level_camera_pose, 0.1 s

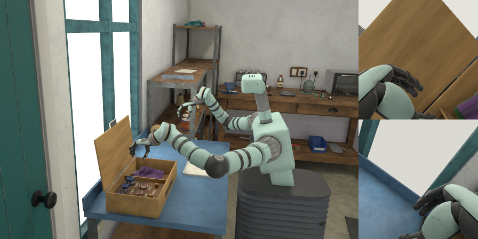R 46 548 1929, -20 95 -22, -97 -17 17, 43, tips 13 12 105, 18 67 105, 3 67 105. L -174 585 1363, -26 96 10, 93 28 -23, 40, tips 12 -13 104, 18 -66 105, 3 -66 105. Base. Camera 758, 1 28 96, 100 -3 0
R511637732480595478403483517043t500500500i500500500m500500500 L457646591474596510593528477040t500500500i500500500m500500500 B500500500

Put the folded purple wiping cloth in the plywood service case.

R511637732480595478403483517044i500499500 L458650596481598511595521477043t501502500i500499500m500499500
